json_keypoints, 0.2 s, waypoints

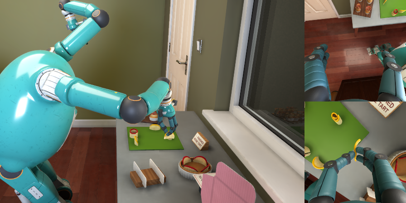R 542 -225 100, 21 11 -97, 53 -85 2, 0, tips 0 -9 146, 12 9 147, -12 9 147. L 244 429 415, 35 -14 -93, -38 -92 0, 126, tips 0 75 145, 12 -74 147, -12 -74 147. Base. Camera 15 -1357 634, 35 89 -30, 94 -35 5
{"right": {"points": [516.0, -237.9, 216.3, 536.3, -216.1, 99.6, 547.1, -233.4, 100.1], "thumb": [0.0, -8.7, 146.0], "index": [11.5, 9.1, 146.8], "middle": [-11.5, 8.6, 146.7]}, "left": {"points": [202.1, 445.6, 526.8, 215.6, 361.2, 415.2, 271.5, 496.2, 415.6], "thumb": [0.0, 75.2, 145.4], "index": [11.5, -74.1, 146.5], "middle": [-11.5, -74.1, 146.5]}, "base": [0.0, 0.0, 0.000]}

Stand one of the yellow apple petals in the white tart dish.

{"right": {"points": [522.3, -267.0, 217.3, 547.7, -249.7, 100.9, 555.6, -268.1, 101.6], "thumb": [0.0, -8.1, 145.8], "index": [11.5, 8.1, 146.3], "middle": [-11.5, 7.8, 146.3]}, "left": {"points": [201.8, 445.4, 526.6, 215.3, 361.1, 415.0, 271.2, 496.1, 415.5]}, "base": [0.0, -0.2, 0.000]}
